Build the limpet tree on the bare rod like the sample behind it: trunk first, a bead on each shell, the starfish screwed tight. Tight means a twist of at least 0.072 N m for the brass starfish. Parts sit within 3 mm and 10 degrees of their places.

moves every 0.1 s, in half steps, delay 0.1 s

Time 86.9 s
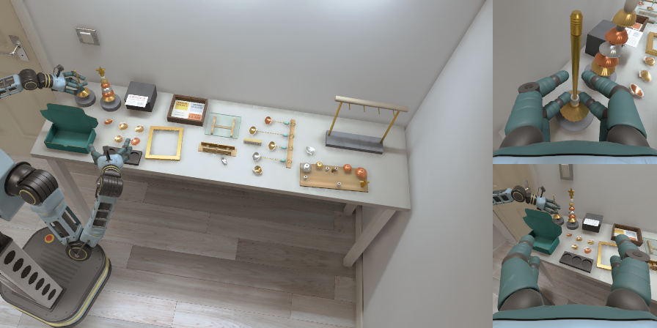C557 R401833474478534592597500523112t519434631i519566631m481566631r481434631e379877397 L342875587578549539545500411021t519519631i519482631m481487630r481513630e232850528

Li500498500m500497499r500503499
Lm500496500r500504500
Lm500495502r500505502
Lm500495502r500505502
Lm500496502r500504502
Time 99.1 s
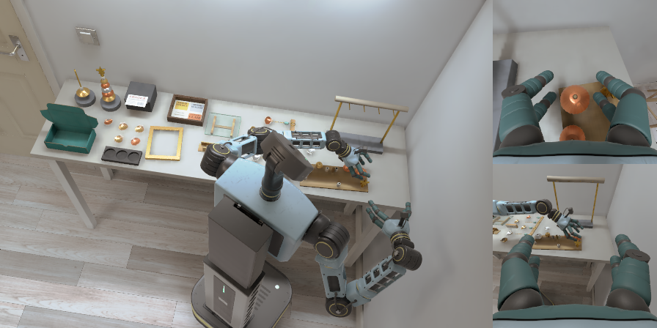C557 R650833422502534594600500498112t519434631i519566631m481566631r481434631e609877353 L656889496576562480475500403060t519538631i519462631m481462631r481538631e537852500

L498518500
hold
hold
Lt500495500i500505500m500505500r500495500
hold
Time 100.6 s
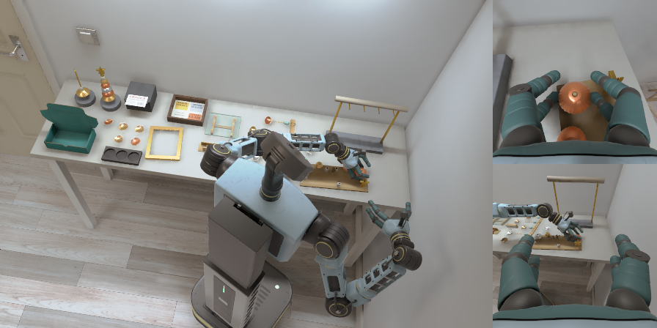C557 R650833422502534594600500498112t519434631i519566631m481566631r481434631e609877353 L656892496576562481475500403043t519530631i519471631m481468631r481532631e538852500

Lm500503500
hold
Lr500496499
Lm500504499
L498488500
L496472499r500496499
L494446501500498500500m500505499
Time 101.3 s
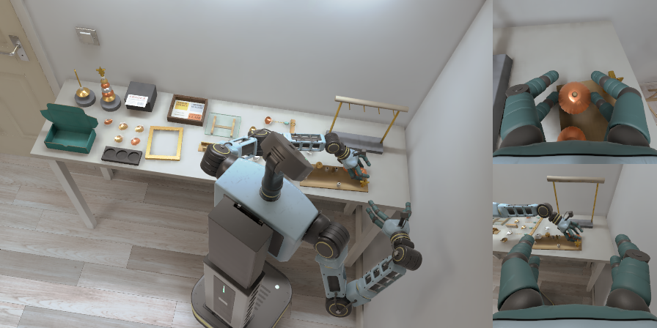C557 R650833422502534594600500498112t519434631i519566631m481566631r481434631e609877353 L656891496576562481475500403045t519531631i519469631m481468631r481532631e538852500

L489420502500496500500r500495499e490470529
L478392506500492500500
L468374508500488500500
L462360509500484500500m500505499
L457354510500482500500r500495500
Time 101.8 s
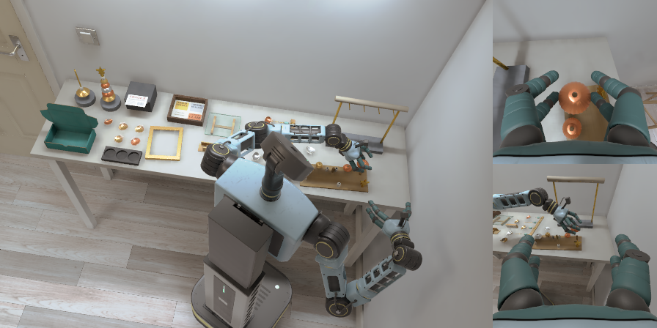C557 R650833422502534594600500498112t519434631i519566631m481566631r481434631e609877353 L653874497576562484480500402045t519531631i519469631m481468631r481532631e535847505

L455352511500482500500m500506499r500494500e480444539
L455354511500482500500e481440535
L455358511500482500500
L457366510500484500500
L464390509500486500500
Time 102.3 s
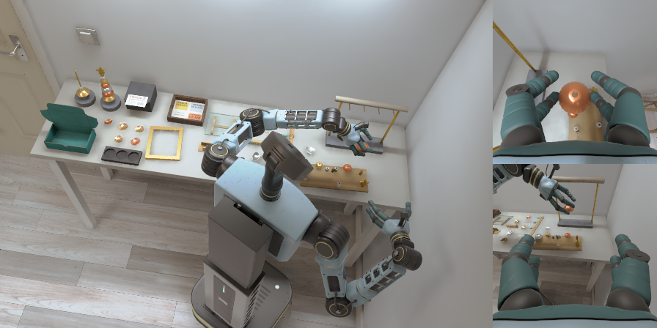C557 R650833422502534594600500498112t519434631i519566631m481566631r481434631e609877353 L644843499578562495493500400045t519531631i519469631m481469631r481532632e530835514

L473418505500490500500r500493499
L483450503
L489472502500496500500m500507499
L494488501r500493498
hold
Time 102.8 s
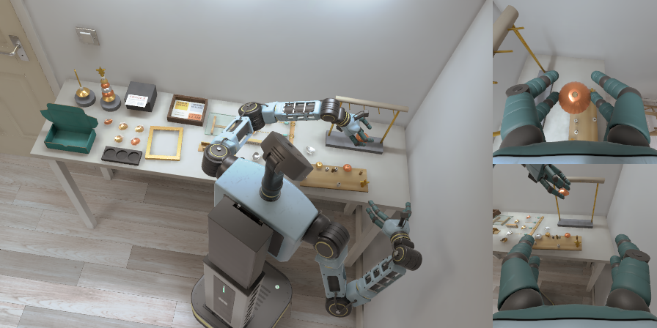C557 R650833422502534594600500498112t519434631i519566631m481566631r481434631e609877353 L641833500578563498498500400045t519531631i519469631m481469631r481531632e530831515

Lr500493498
Lm500507500
hold
Lr500493499 B499502500
Lm500508499 B496507501
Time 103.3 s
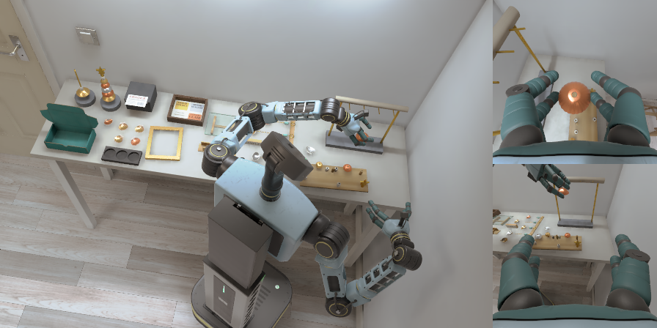C557 R650833422502534594600500498112t519434631i519566631m481566631r481434631e608877353 L641833500578563499498500400045t519531631i519469631m481468632r481531631e529830515

Lr500492499 B493512502
B490517503
Lm500509498 B488521504
B485526505
B483530506
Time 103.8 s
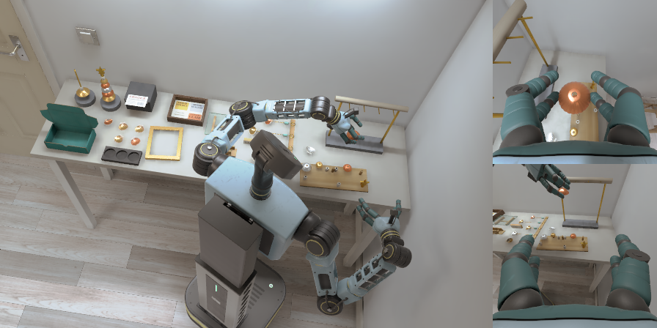C557 R638833424501534594600500499112t519434631i519566631m481566631r481434631e598877356 L628833503578563500499500400045t519531631i519469631m481469631r481531631e517830516

Lr500492499 B480535506
B478539507
B475542507
Lr500491499 B473546508
B471549509
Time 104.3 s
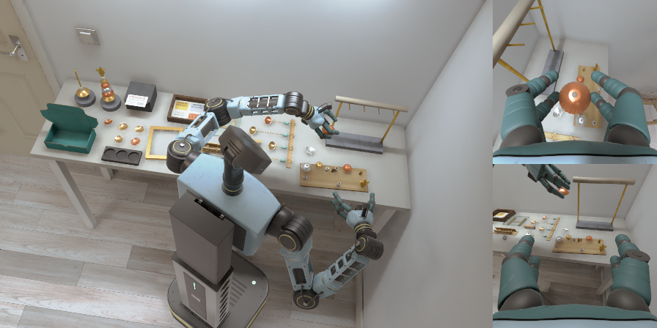C557 R613833430498534594600500502112t519434631i519566631m481566631r481434631e575877360 L601833508578563502502500400045t519531631i519469631m481469631r481531631e490830519

B470552510
B468555510
B467558510
Lr500490499 B465560510
B464562511
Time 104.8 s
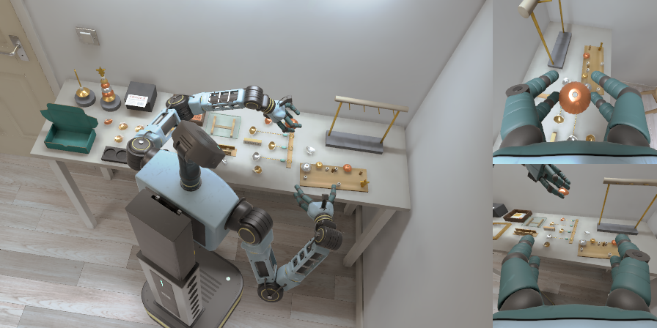C557 R578833437495534594600500506112t519434631i519566631m481566631r481434631e542877366 L563833515578563504506500400045t519531631i519469631m481469631r481531631e451830521

B463563512
Lm500509498 B463564512
B463565511
B462565511
Lr500490498 B462565512
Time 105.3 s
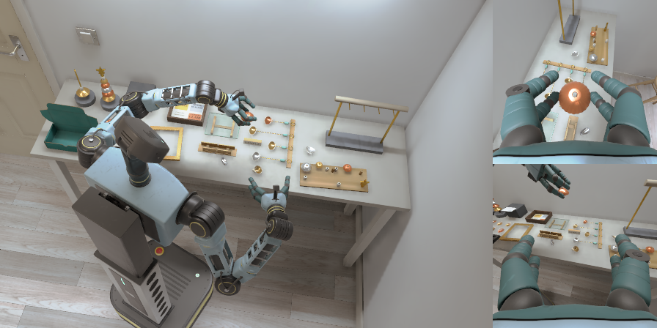C557 R537833444491534594600500510112t519434631i519566631m481566631r481434631e504877371 L519833521578563508510500400045t519531631i519469631m481469631r481531632e407830522

B462565512
B463564511
B463563511
B464561511
Lm500510498 B465560511
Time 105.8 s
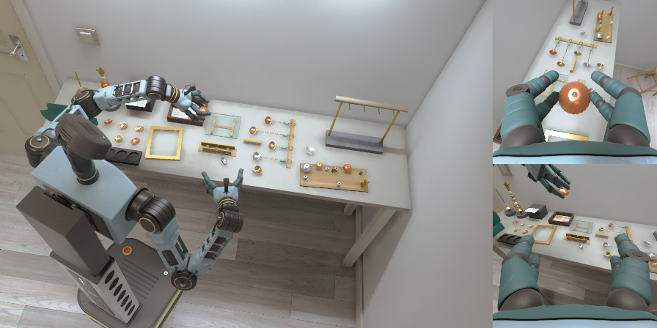C557 R500833448487534593599500514112t519434631i519566631m481566631r481434631e474877373 L479833524577563511514500401045t519531631i519469631m481469631r481531631e371830521

B467558511
B468555510
B470552509
Lr500490497 B471550509
B473546508
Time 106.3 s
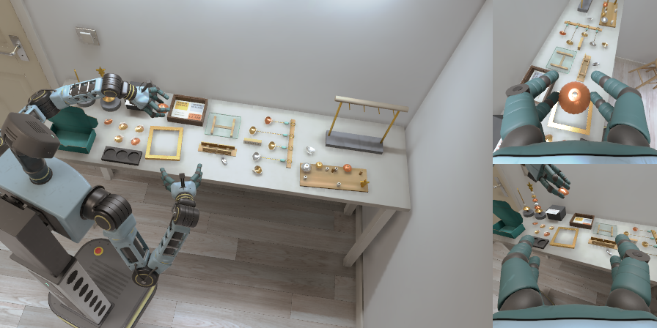C557 R464833450484534593598500517112t519434631i519566631m481566631r481434631e440877375 L440833526577562514517500402045t519531631i519469631m481469631r481531631e332830519

B475542507
B478539507
Lr500490498 B480535507
B483530506
B485526504
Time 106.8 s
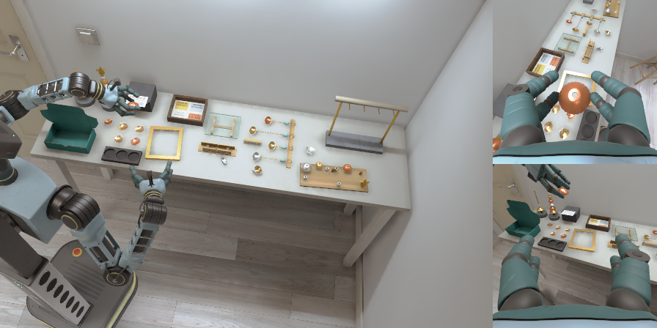C557 R439833452481534592598500520112t519434631i519566631m481566631r481434631e416877376 L413833527577562516520500402045t519531631i519469631m481469631r481531631e303830516

B488522503
Lm500511499 B491517503
Lr500490499 B493511502
B496507501
Lm500511498
